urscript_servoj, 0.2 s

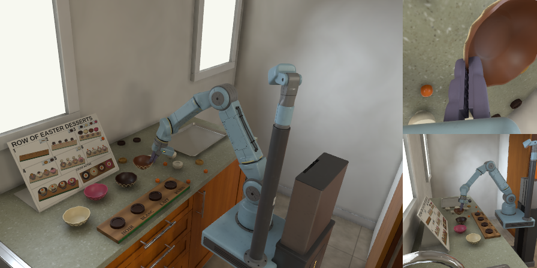R joints -1 29 9 107 15 36 16, 581 126 81, 23 32 -92, 53 75 39, 2. Torso joints 511. Base. Camera -422 1034 884, 56 -71 -43, -76 -64 7
servoj([-0.0163, 0.4979, 0.1593, 1.8659, 0.2537, 0.6246, 0.2741])
rq_move(249)
set_torso([0.511])
set_base([0.000, 0.000, 0.0000])

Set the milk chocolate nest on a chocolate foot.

servoj([0.0110, 0.4277, 0.2212, 1.9464, 0.2489, 0.6497, 0.1795])
rq_move(255)
